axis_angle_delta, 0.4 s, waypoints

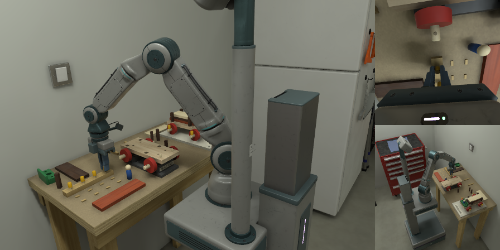R 505 197 41, 0 0 -100, -100 3 0, 12. Base. Camera -415 743 575, 62 -71 -35, -76 -64 -5

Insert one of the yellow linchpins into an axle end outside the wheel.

position: 0.1 -0.3 2.2; rotation: 0.98 -0.18 -0.12 0.2; gripper: 0.0
